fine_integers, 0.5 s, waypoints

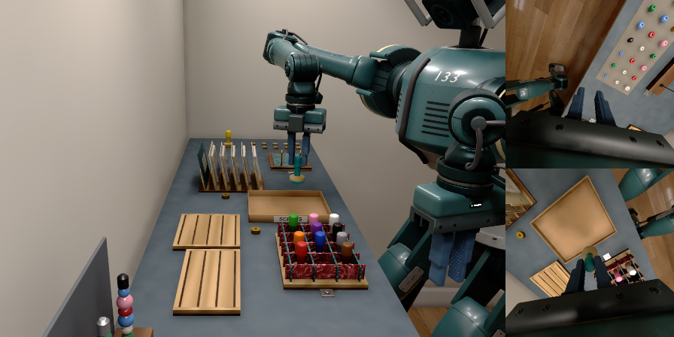R 333 -139 154, -1 -1 -100, -81 58 0, 19. L 331 363 152, 1 0 -100, 100 1 1, 20. Base. Camera 738 783 466, -29 -90 -32, -95 30 2
33281,-13872,15362,14324,-27815,23,1855,33063,36300,15206,22042,22302,70,2011,0,0,0

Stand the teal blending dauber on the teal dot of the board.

36983,5472,15990,14465,-27822,-46,1261,33060,36313,15221,22034,22294,57,2011,5,16,0
